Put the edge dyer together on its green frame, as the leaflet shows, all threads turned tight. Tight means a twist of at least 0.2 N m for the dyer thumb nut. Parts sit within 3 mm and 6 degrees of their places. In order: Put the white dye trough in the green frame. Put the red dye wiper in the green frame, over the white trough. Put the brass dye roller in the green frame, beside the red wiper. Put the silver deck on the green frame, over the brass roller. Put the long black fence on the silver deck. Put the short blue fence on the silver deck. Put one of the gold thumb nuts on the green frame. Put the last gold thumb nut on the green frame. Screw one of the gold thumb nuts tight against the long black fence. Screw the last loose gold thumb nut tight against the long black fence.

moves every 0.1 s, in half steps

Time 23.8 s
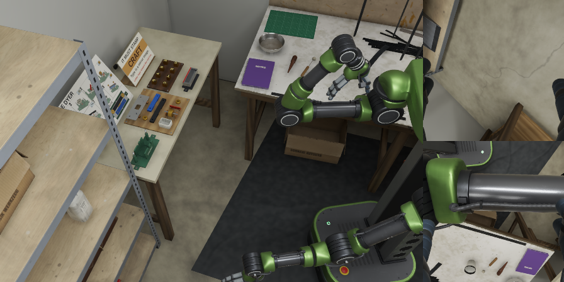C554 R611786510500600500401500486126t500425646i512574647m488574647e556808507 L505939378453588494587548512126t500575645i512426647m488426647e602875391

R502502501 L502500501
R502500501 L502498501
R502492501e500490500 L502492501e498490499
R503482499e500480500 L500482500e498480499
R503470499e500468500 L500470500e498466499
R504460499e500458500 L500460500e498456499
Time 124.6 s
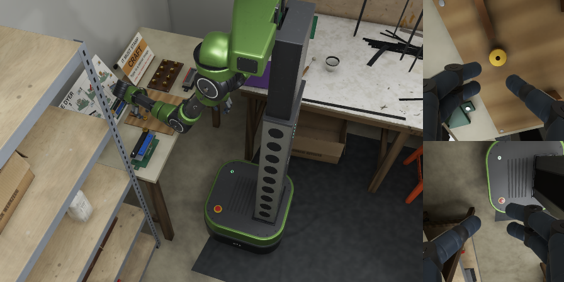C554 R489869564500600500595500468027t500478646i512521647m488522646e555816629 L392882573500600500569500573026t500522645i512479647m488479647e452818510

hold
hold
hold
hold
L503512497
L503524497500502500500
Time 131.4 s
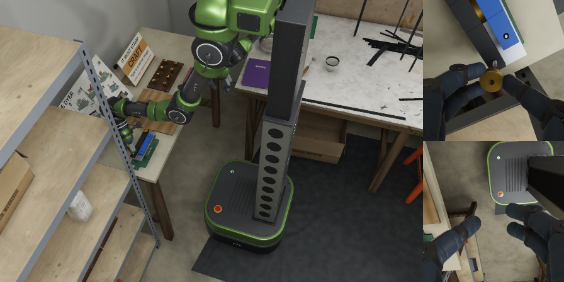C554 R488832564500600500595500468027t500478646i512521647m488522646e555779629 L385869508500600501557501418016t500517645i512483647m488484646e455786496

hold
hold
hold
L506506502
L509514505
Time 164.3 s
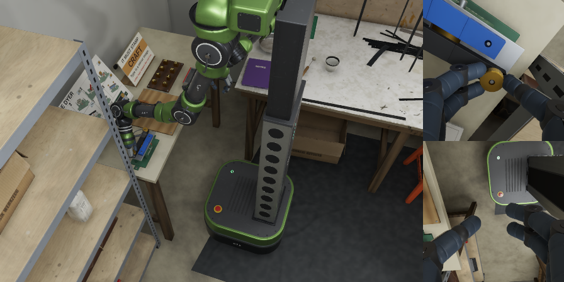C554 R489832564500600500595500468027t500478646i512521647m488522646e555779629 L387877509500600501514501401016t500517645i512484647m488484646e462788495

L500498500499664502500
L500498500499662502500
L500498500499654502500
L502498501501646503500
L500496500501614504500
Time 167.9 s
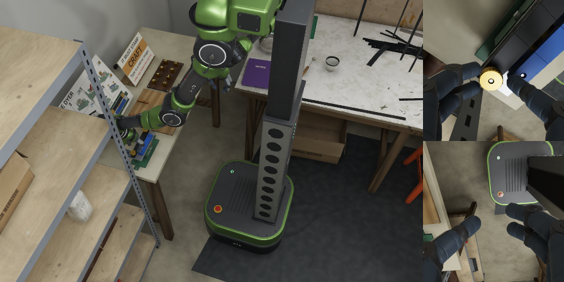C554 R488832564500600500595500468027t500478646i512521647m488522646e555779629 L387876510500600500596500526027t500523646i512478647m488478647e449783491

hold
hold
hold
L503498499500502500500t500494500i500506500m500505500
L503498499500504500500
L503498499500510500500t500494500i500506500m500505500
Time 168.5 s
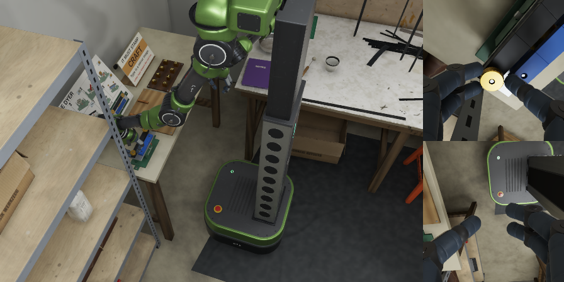C554 R488832564500600500595500468027t500478646i512521647m488522646e555779629 L387876510500600500597500526021t500519646i512482647m488481647e448783491

L504498499499522502500i500506500m500505500
L503500499499562502500t500498499i500502499m500501500
L503500497499606502500t500492497i500506497m500505498
L503500497500640500500t500486494i500511495m500509496
L503498497500656500500t500482492i500514495m500512495
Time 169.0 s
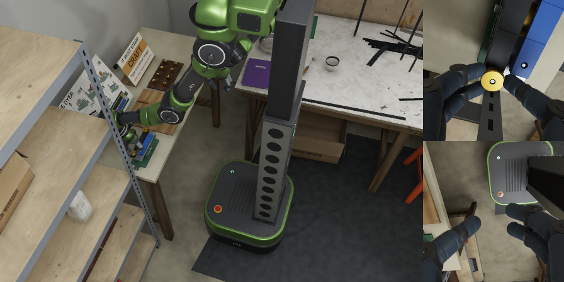C554 R488832564500600500595500468027t500478646i512521647m488522646e555779629 L387876509499600500598501479017t500518646i512484647m488484646e448782494

L503498497498662499500m500511496
L501498496498662499500t500483493
L501498498498664499500
L501498498498664499500
L501498498498664499500
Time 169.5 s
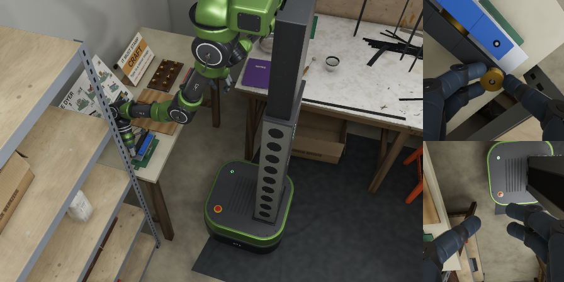C554 R489832564500600500595500468027t500478646i512521647m488522646e555779629 L387877509500600501525501403016t500517645i512484647m488485646e459787496

L501498498497664501500
L500498500499664502500
L502498501499662502500
L502498501499654502500
L502496501499646504500
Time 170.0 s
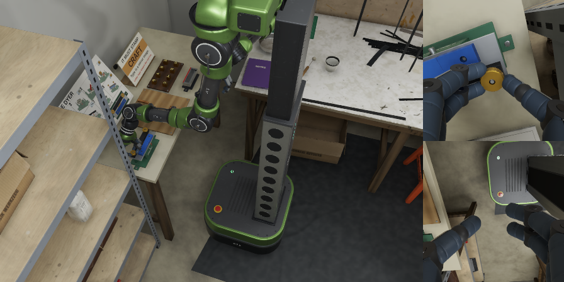C554 R488832564500600500595500468027t500478646i512521647m488522646e555779629 L386877509502600501424502435016t500517645i512484647m488485646e476792489

L502496501501614504500
L501496498501570504500
hold
L501496498501510503500
hold
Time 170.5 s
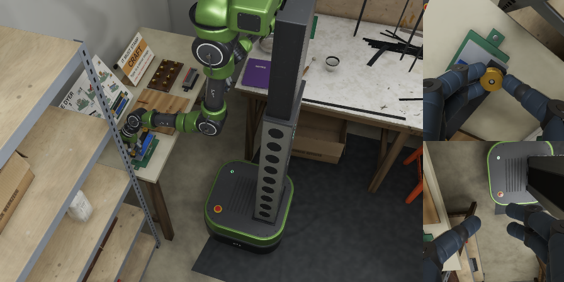C554 R488832564500600500595500468027t500478646i512521647m488522646e555779629 L386876509500600500402500480016t500517645i512484647m488484646e483793486

hold
hold
L503498499500496500500t500489496i500510496m500508497
L503498499500486500500t500497499i500503499m500503499
L504498499500452500500t500501500i500499500m500499500
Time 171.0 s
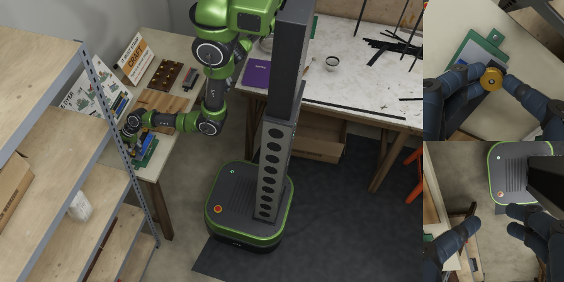C554 R488832564500600500595500468027t500478646i512521647m488522646e555779629 L386876509500600500403500477017t500518645i512483647m488483647e483793486

L504498499500412500500t500502500i500498500m500498500
L503498497500380500500t500503500i500496500m500497500
L503500497500364500500t500503500i500496500m500496500
L503500497498358499500t500502499
L503500499498356499500i500497500
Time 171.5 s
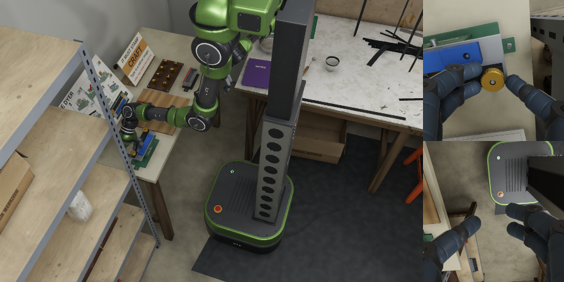C554 R488832564500600500595500468027t500478646i512521647m488522646e555779629 L387876509500600501451501413026t500522645i512479647m488479647e474791491

L503498499498356499500t500501500
L503498497498356499500
L505498498498356499500
L505498498498356499500i500500499
L505498498499356497500
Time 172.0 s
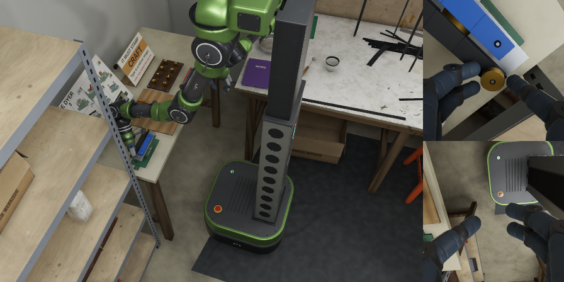C554 R488832564500600500595500468027t500478646i512521647m488522646e555779629 L387876509499600500546501411027t500523645i512478647m488478647e457786497

L504498499501356498500
L504498499501356498500
L504498499501356498500
L504498499501356498500
L505498498501360498500
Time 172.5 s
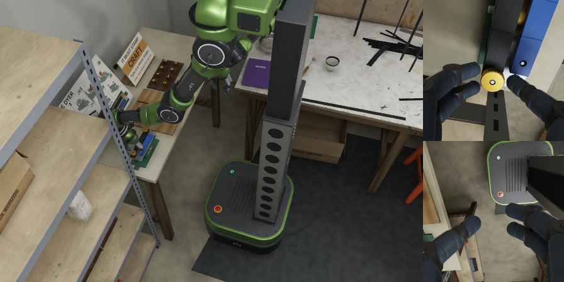C554 R488832564500600500595500468027t500478646i512521647m488522646e555779629 L387876510499600500599501490027t500523645i512478646m488478647e447782494

L504498499501394498500
L504498499501438498500
L504498499
hold
hold
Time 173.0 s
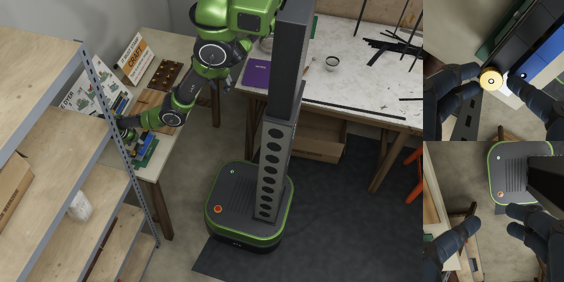C554 R488832564500600500595500468027t500478646i512521647m488522646e555779629 L387876510500600500597500526027t500523645i512478646m488478647e449783491

hold
Lt500495500i500504500m500506500
L503498499500504500500
L503498499500510500500i500504500
L503498499500522500500t500495500i500504500m500501499
L503500499499562502500t500501500i500504500
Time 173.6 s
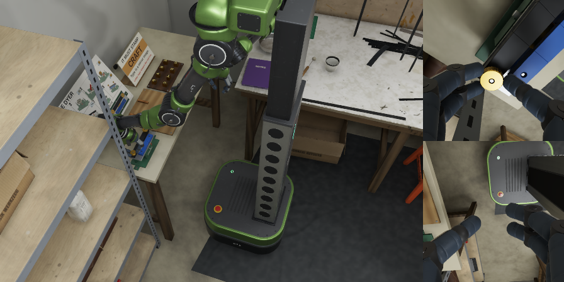C554 R488832564500600500595500468027t500478646i512521647m488522646e555779629 L387876510500600500598500522019t500519646i512481646m488482647e448783491

L503500497499604502500t500501500i500501500
L503500497499640502500t500494498i500503499m500506499
L503498497500656500500t500486495i500507498m500510498
L503498497498662499500t500482493i500511496m500513496
L503498499498664499500
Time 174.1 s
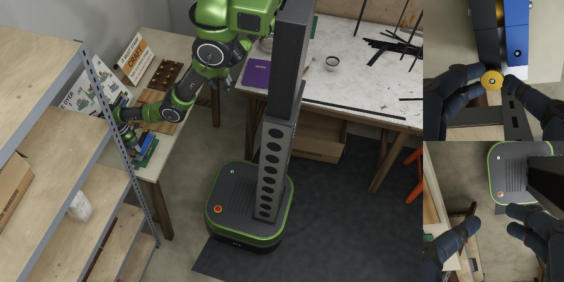C554 R488832564500600500595500468027t500478646i512521647m488522646e555779629 L387876509499600501580501440016t500517645i512483646m488484646e450783496

L501498498498664499500i500511496
L501498498498664499500m500512496
L501498498498664499500
L503498499497664501500
L503498499499664502500
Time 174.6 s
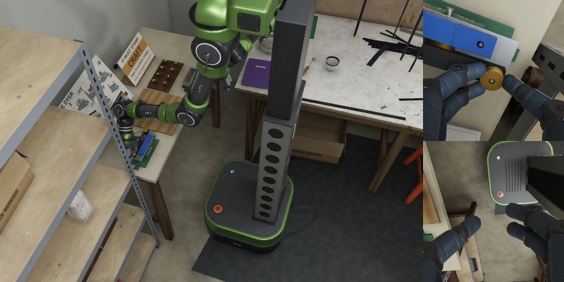C554 R488832564500600500595500468027t500478646i512521647m488522646e555779629 L387877509501600501481501402016t500517645i512483646m488484646e466789494

L502498501499662502500
L502498501499656502500
L502498501501648503500
L503496499501614504500
L503496499502570505500
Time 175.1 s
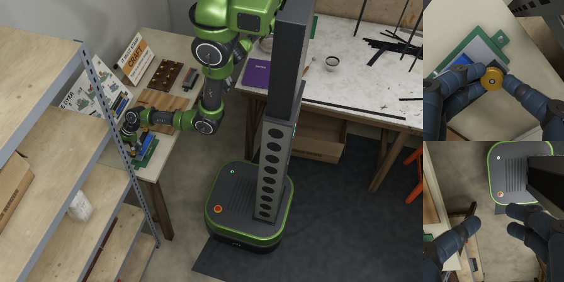C554 R488832564500600500595500468027t500478646i512521647m488522646e555779629 L386876509502600500406502467016t500517645i512484646m488485647e481793487

L503496499501532504500
hold
hold
hold
L503496499502496501500t500489496i500508497m500509497
